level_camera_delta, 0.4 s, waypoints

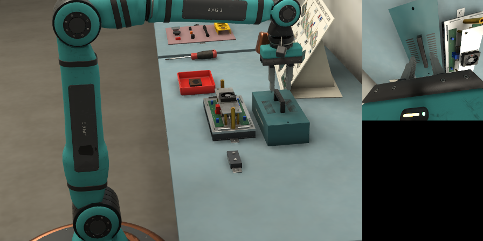R 250 653 1555, 0 100 0, -100 0 -7, 36. Base. Camera 782, -2 43 90, 100 5 0

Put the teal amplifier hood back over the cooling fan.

R498535501500500500500
